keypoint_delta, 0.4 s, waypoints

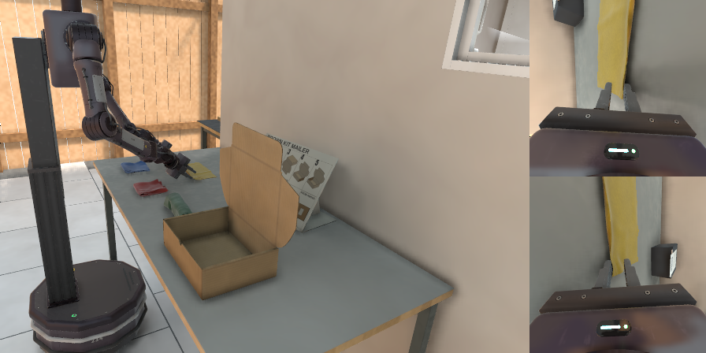R -315 632 1698, 52 60 61, 53 -78 32, 22. L -420 632 1875, 78 60 18, -54 78 -32, 22. Base. Camera 1461, 2 34 94, 100 -6 0

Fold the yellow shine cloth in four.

R492475489484517489498508498 L487476498484515489495510496 B500500500
